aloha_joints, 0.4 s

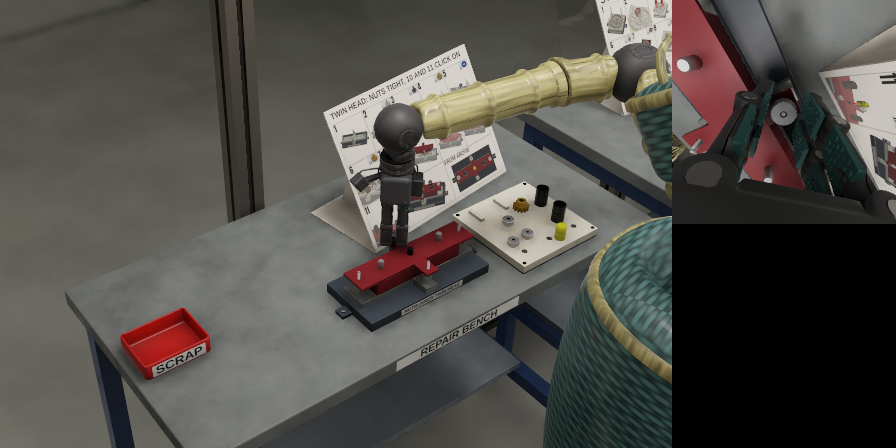R joints 100 41 83 112 -83 -87 -152, 675 -102 92, 0 -1 -100, 67 -74 1, 31. Torso joints 611. Base. Camera -318 967 1211, 59 -54 -60, -68 -73 0
[1.749, 0.724, 1.444, 1.963, -1.456, -1.520, -2.648, 0.28, 0.611, 0.000, 0.000, 0.000]

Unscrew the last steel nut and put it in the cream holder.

[1.764, 0.721, 1.424, 1.959, -1.445, -1.507, -2.207, 0.28, 0.611, 0.000, 0.000, 0.001]
